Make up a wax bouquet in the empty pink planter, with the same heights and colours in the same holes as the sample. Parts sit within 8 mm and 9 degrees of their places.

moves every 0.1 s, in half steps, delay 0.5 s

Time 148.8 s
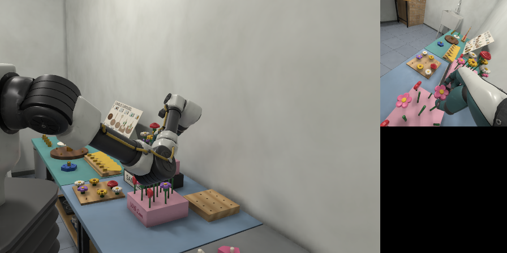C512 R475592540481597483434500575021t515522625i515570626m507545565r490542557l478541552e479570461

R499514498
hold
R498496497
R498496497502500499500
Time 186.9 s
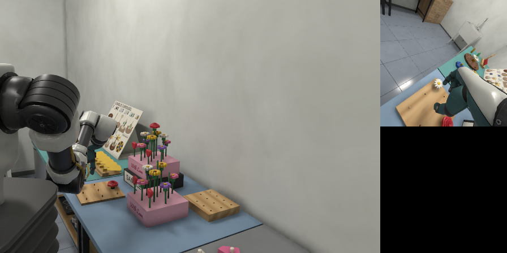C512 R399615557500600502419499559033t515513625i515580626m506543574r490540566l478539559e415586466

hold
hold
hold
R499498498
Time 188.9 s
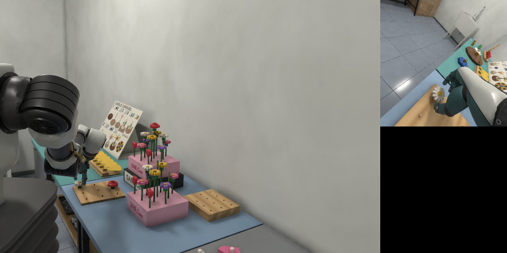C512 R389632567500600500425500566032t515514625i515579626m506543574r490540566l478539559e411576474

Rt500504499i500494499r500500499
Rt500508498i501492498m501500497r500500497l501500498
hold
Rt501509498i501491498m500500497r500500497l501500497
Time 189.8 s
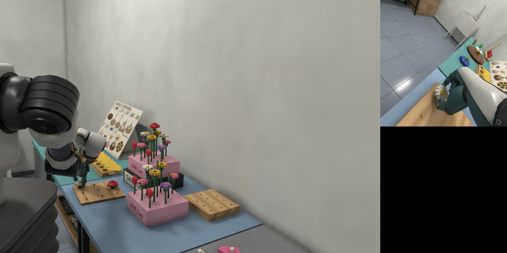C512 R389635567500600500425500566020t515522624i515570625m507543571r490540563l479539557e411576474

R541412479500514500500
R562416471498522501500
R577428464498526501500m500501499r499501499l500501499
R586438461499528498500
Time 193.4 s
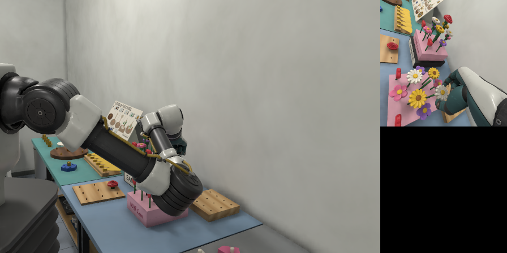C512 R487594525500600500514500599020t515522624i515570625m506544565r490542558l478541552e496574426

R498506504
R497506502
R497508499
R497508499
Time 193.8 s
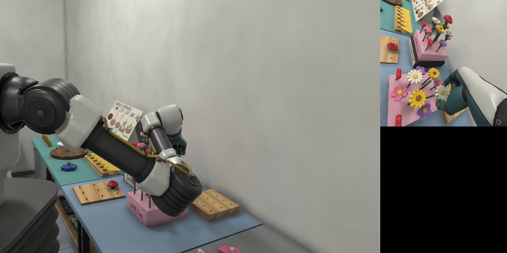C512 R486594525500600500514500599021t514522624i515570625m506544565r490542557l478541552e495574426

R497508499
R497508499
R497506499
R497504499
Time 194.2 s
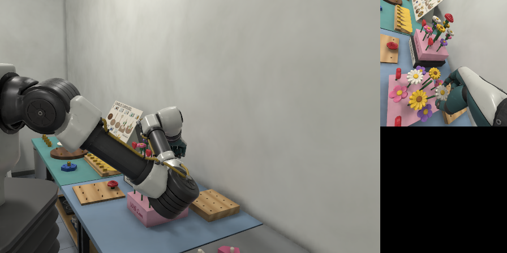C512 R486596525500600500514500599020t515522625i515570625m506544565r490542557l478541552e493576427

hold
hold
hold
hold
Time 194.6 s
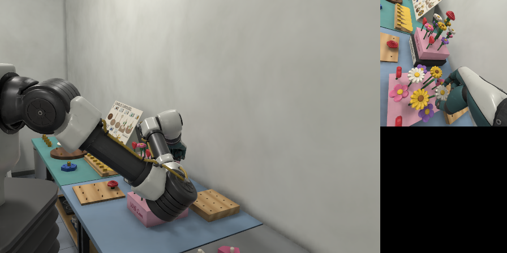C512 R486599525500600500514500599020t515522625i515570625m506544565r490542557l478541552e492577426

Rt500508499
R499496498t500504499i500496499
R499494498t500499500i500501500
Rt500498500i500503500
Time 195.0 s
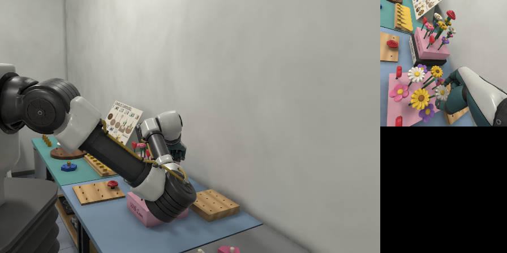C512 R486599525500600500514500599020t515522625i515570625m506544565r490542557l478541552e492578426

R496492500t500496500i500504500
R496482500t500492500i500509500m500500503r500500502l500500502
R497466502t500495500i500505500m500500506r500499504
R493448504t500494500i500506500m500500506l501497504
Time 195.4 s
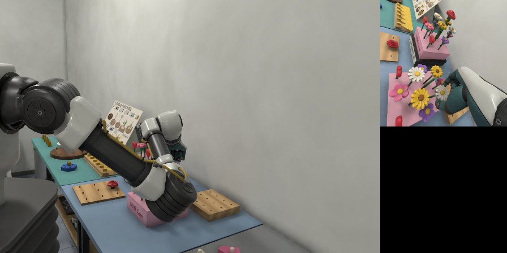C512 R486599525500600500514500599022t515521625i514571625m506544565r490542557l478541552e493577426

R486438508500496500500t500497500m500500505l500499503
R469444519502492499500m500500504r500500502l500500503
R450458533500490500500r500500502l500500503
R431484548500486500500r500500502
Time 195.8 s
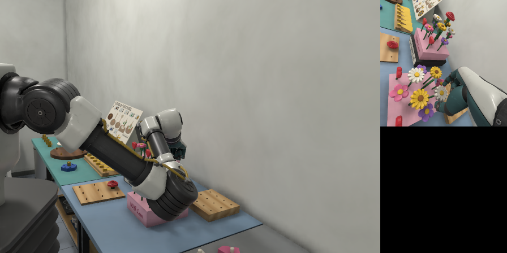C512 R486596525500600500514500599032t515514625i515579625m506544568r490542559l478541554e493576427

R417506556500482500500r500500502
R414524558499480498500r500500502l501500501
R414532558499478498500
R414538555500478500500
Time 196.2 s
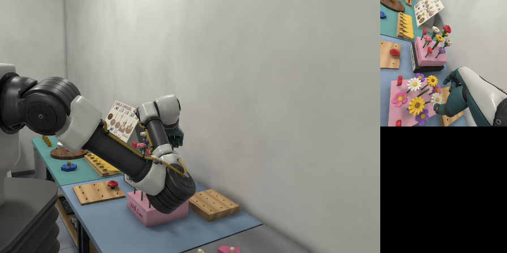C512 R482586528500600501510499600036t515512625i515581625m506544573r490541562l478540557e491576433

R414540555502478499500r500499501
R414540555502480499500
R417540556502480499500
R419544555502480499500
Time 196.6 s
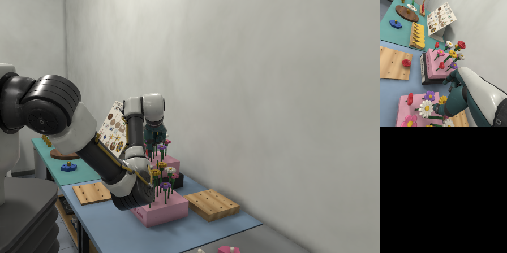C512 R465588541500600500496500600036t515511625i515581625m506544574r490541565l479539559e465588453

R419550552503480501500
R425560549501480502500
R435568543500480500500
R452576532502484499500
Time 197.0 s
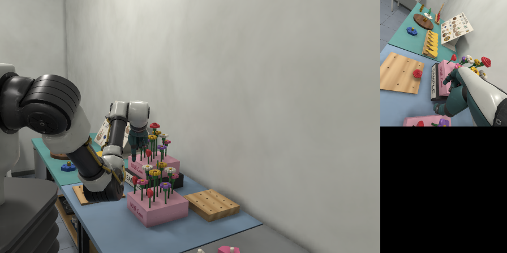C512 R445599555500600499478501598036t515511625i515581625m506544574r490540566l479539559e439589464

R466578521503490501500
R483560511503494501500
R494538501
R499520498
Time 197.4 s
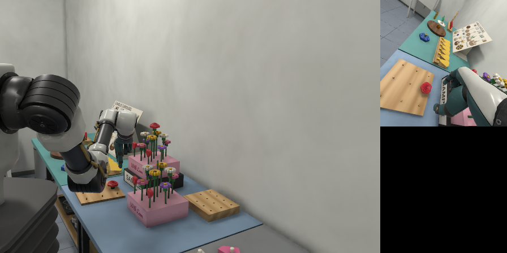C512 R430610565500600499465501594036t515511625i515581625m506544574r490540566l479539559e430586468

hold
R499496498
hold
hold
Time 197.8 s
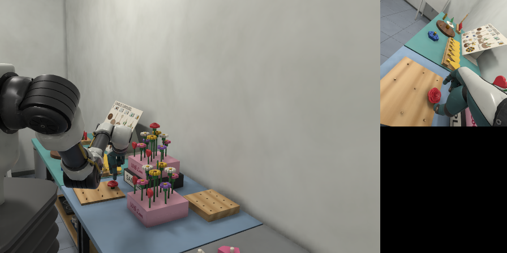C512 R424626569500600500458500591036t515511625i515581625m506544574r490540566l479539559e426584470

hold
hold
R498496497
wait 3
R499506498
R499516498
R501522497
R499524498t500504500i500495500
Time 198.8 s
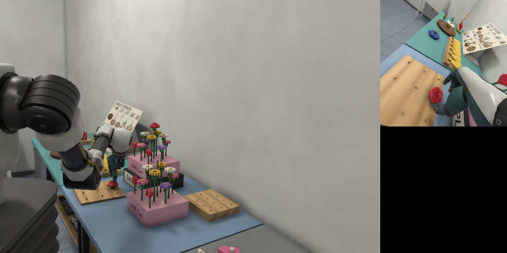C512 R424627569500600500458500591036t515511625i515581625m506544574r490540566l479539559e426584470

R499522498
R499516498t500504500i500495500
Rt500504500i500495500
Rt500504500i500495500
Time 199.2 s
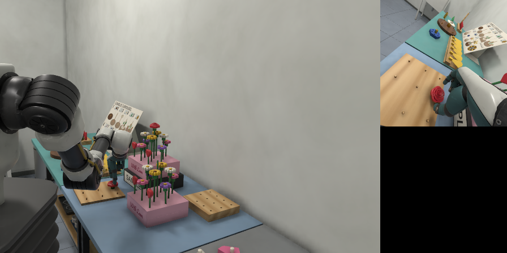C512 R424629569500600500458500591036t515511625i515581625m506544574r490540566l479539559e426584470

Rt500504500i500494500
Rt500505500i500499500
Rt500503499i501496499
Rt500507498i501492498m500500498r500500498l500500498
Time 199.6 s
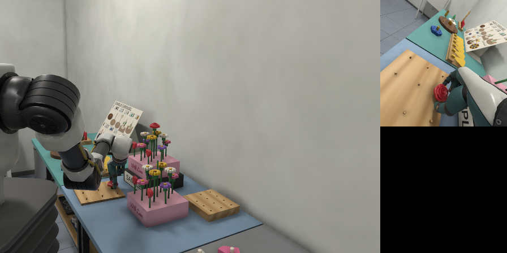C512 R424634569500600500458500591030t515515625i515576625m506544574r490540566l479539559e426584469

Rm500500497r500500497
Rt501507499i501492499m500500497r500500497l501500497
Rm500500497r500500497
R499482498m500500497r500500497l501500498
R500466496t501508499m500500497r500500497l500500498
